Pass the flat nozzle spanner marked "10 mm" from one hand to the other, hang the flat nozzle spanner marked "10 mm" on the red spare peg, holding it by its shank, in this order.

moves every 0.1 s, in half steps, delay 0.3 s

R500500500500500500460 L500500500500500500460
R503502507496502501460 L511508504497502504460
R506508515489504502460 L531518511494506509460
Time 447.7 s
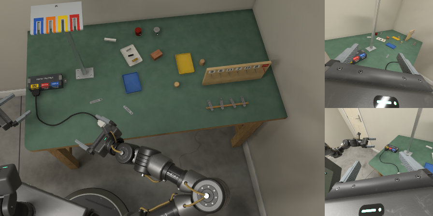C567 R437775345423535554557498582110e543731278 L351821391568513572573502431110e269835294

R509514528481508505460 L557532522489510516460
R514520539474510508460 L576546529484514524460
R515522543470512511460 L587554535481516527471
R517524543470514511474 L589556535479518529500
R516524535470516511500e488496520 L588554533481518529500
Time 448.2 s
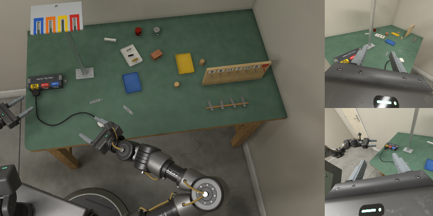C567 R438777348424538553559507580068e542730279 L358825394570521568569503428056e269834302

R515524529470516511500e489494518 L586554531481518531500
R514524523470516511500 L586554531481518531500
R513528520470516509500 L588554533479518531500
R511530516472518509500 L588554533479518529500
R512528512472518509500 L588552531479518529500
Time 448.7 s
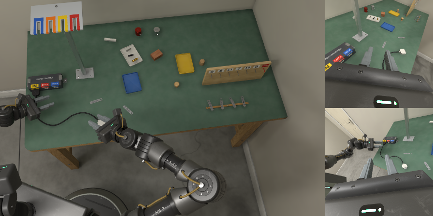C567 R442782357427544551567532567034e540730284 L379839403570548553557506418034e277830336

R511528508472518511500 L586552529481518529500e611468598
R511528508472518509500 L582554528481516529500e604450593
R511528508474518510500 L569560526483514528500e593454573
R509522508476516508500e502514511 L554562519486514522500e577464550
R507518505481512507500e507520509 L533558510489510516500e552478529
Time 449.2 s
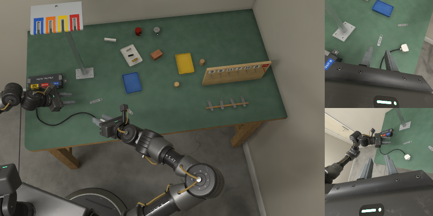C567 R444789361430551550571552547034e539731288 L400852411562571533543504410034e303827363

R504514503487508504500 L517548505492506511500
R502508500491506503500 L508530501495504507500
hold
L500502500
R500500500
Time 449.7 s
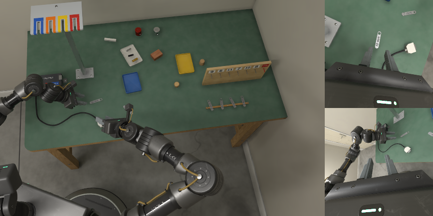C567 R446794362432555549572562530034e539734290 L410866414553583519534500406034e319819375

hold
L502502500
L508514503
L513526506
L518534511
L522536512
L522538512
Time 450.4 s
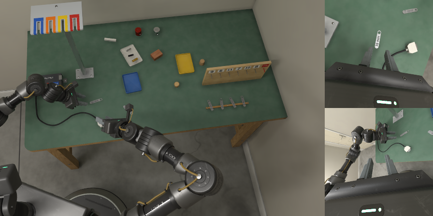C567 R446794362433555549572563528034e539734290 L411867415552583519534500406034e321819375

L523538510502498500500
L519530509
L513522504
L508512503
L504508501
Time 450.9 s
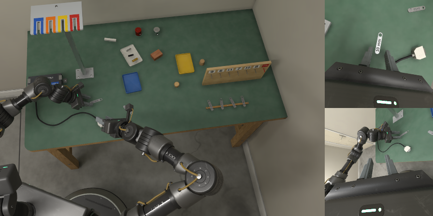C567 R447794362433555549572563528034e539734290 L416876417552583519534500406034e327822374

L502504502
L502506500
hold
L502506500500500500466
hold
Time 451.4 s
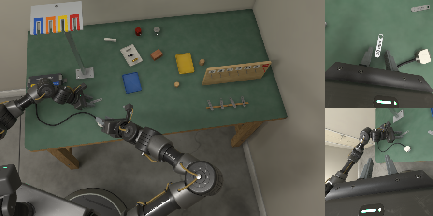C567 R446794362433555549572563528034e539734290 L418879418552583519534500406034e329824374

hold
hold
hold
hold
hold
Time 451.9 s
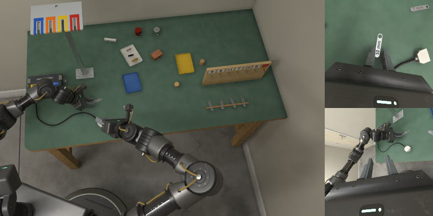C567 R446794362433555549572563528034e539734290 L418879418552583519534500406014e329824374

hold
R502508498494504501500 L496490497
R505518497487510504500 L495474493
R507528493478518508500 L492454488500502500500
R508534489474522510500 L491446480502504500500
R510538488470524511500 L494444473502506498500
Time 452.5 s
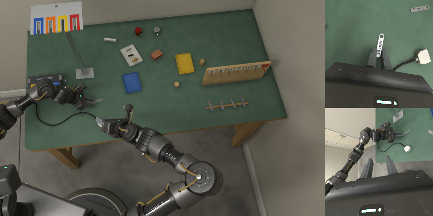C567 R447795362433556549572563527034e539734290 L418879418552583519534500406013e329824374

R510538490470524511500 L500448464504506499500
R510540491468526511500 L503456456504508499500
R510540491470526511500 L510464451504508501500
R508538489470526511500 L515474446504510501500e495486507
R510538488470524511500e505522509 L520480443506510499500e499486508
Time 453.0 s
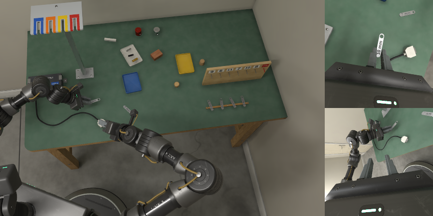C567 R449803360436561547569572500034e539736292 L417867413553583519532502405013e325820375

R508538487470524511500e507526509 L520484441506512499500
R508538489470524511500e502522511 L520486443506512499500e505494505
R508538489470524511500e498512512 L522486443506512499500e507486509
R510538490470524511500 L520488443506512499500e511488508
R508538487470524511500 L520488441506510499500e515494505
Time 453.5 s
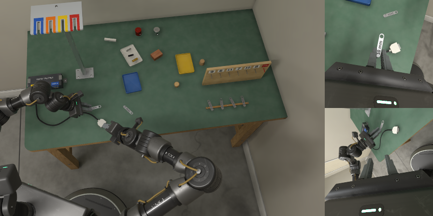C567 R451812357440567544559574467034e540740294 L420861400555581519524507403013e324818376

R508540487470526511500 L522488441506510499500e519490507
R508538489470524511500 L522486441506512501500e522480514
R510538490470524511500 L522486443506512501500e526480515
R508538489470524511500e505528509 L522488441506512499500e528478513
R506538489470524509500e507538507 L522488443506510499500e530476513
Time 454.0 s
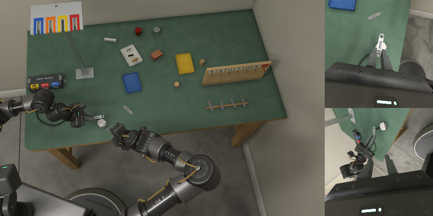C567 R453821355442572538542567438034e540743297 L425858386557580519515512402013e327815378

R501538492470524511500 L520486441506512499500e536476512
R495540495470524511500 L520486441506512499500e540472513
R486542498470524511500 L520488441506512499500e544466514
R480544501470524509500 L522488445506510499500e550458515
R477540504472522509500 L519488448506510501500e552458515
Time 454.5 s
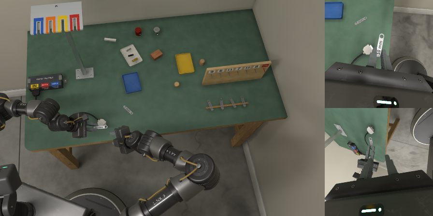C567 R454831352443576531522551417034e541750299 L431855372559579518506518402013e334810381

R477534506476520508500 L516488456506508501500e549466510
R481528507483516507500 L512492466504506501500e539474507
R483520505487510504500 L508496475502504500500e528478505
R491510503 L504496487
R496502501498502502500
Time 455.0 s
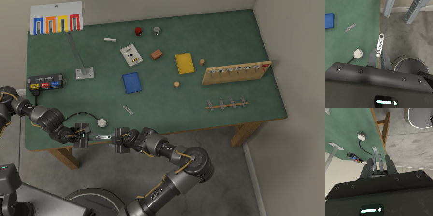C567 R450841353441578523501530405034e537756306 L435852359560578517498523403013e345801385

hold
hold
hold
B502500494
B505500485
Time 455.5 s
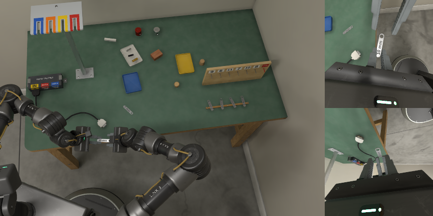C567 R448843354441577522496524403034e536759309 L437851356560578517496524403013e349798385

B509500473
R504502499 L504502501 B513500462
B517499451
B520499441
B522499435
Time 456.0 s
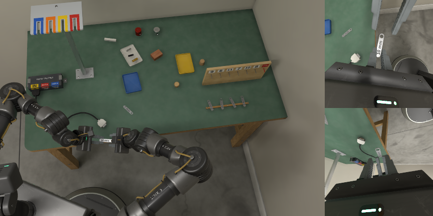C567 R452843353442578524492524403034e538759305 L441851356561578515492524403013e355798389

L502500498 B525498428
B527498421
L502500498500502500500 B528498418
B528498419
B529498417
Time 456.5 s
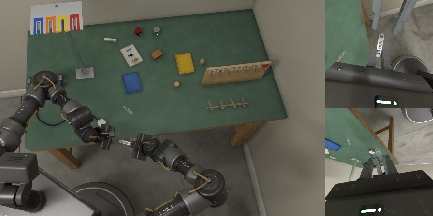C567 R476843348448577536472524407034e550759283 L466851353563578501472524407013e388798404

R499498498 B529498417
B528498420
B526498424
B523498432
B521498439
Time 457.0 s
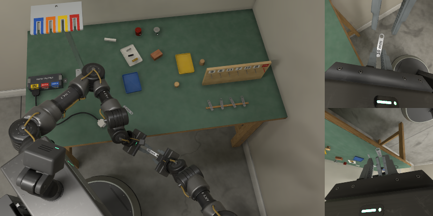C567 R507843334461577550446524419034e559759250 L498851341560578482446524420013e439799412

R496498500 B518499448
L498498501 B515499459
R497500502 B511499469
B507499479
R497500502 L497500502 B504500491
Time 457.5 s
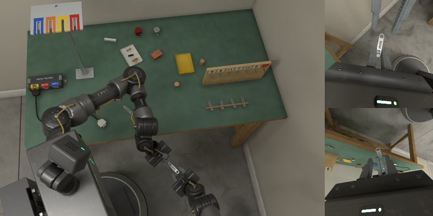C567 R528843315473577558428524435034e558759221 L521851325554578469428524435013e480799408

R497498503 B505500500
B513500508
L501500502500498500500 B523500514
B534500521
R508504504 L508504504 B543501527
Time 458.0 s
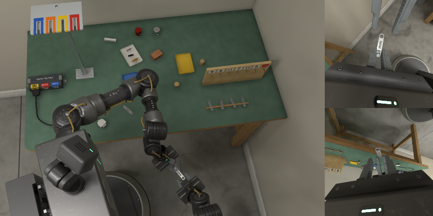C567 R533843310477577559424524439034e557759215 L527851320552578465424524440013e492799406

L504502505 B551501532
B559502536
B565502538
B569502540
B570502540
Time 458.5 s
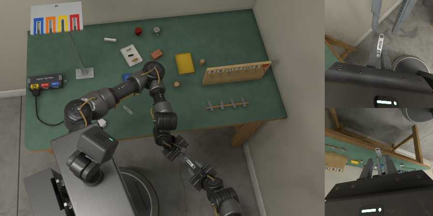C567 R548843325473577557429524434034e579759232 L541851335555578470429524434013e500798417

B571503542
B571503543
B569503540
B565502537
R497500499 B561502534
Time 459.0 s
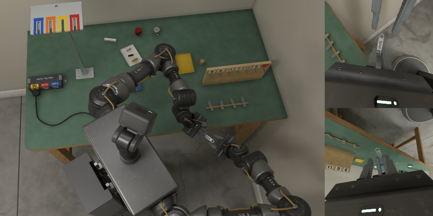C567 R573843357465577553439524425034e617759269 L565851365559578478439524424013e512798441

B553502530
B544501526
B535501520
B525501514
R498498494 B515501509
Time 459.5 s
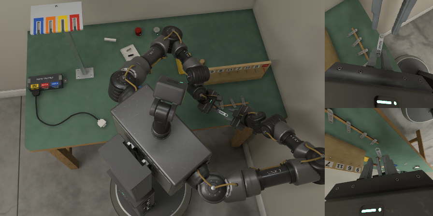C567 R592844390458577548450524417034e646759308 L583851397561578486450524417013e520798465

L499498496
hold
hold
R500498500
hold
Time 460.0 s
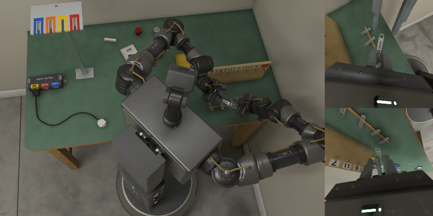C567 R597844402456577546454524415034e656759323 L588851409562578489454524415013e522798474

hold
hold
hold
R493510506
R488524514499500498500
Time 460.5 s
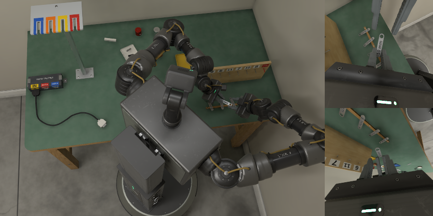C567 R597843401456577546453524415034e656759322 L588851408562578489454524415013e522798473

R481534520
R479534521
R482528516
R487522512
R492514507
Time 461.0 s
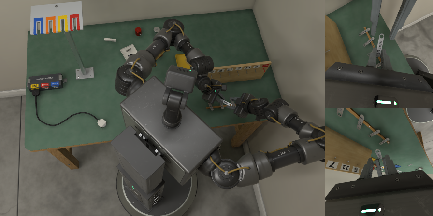C567 R595847403457578546454524415034e655762326 L588851408562578489454524415013e522798473

R495508504
hold
hold
R500500500500500500466
hold
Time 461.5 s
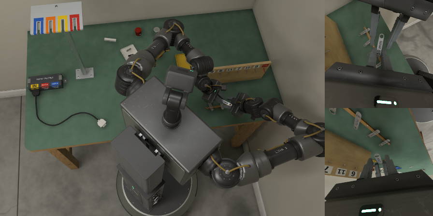C567 R592852406457578546454524415034e654766331 L588851408562578489454524415013e522798473

hold
hold
hold
hold
hold
hold
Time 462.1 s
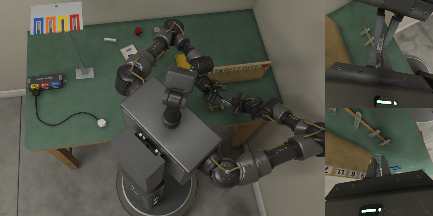C567 R592852406457578546454524415013e654766331 L588851408562578489454524415013e522798473

L500500500500500500527
hold
hold
hold
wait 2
R507490494501498498500 L496494501
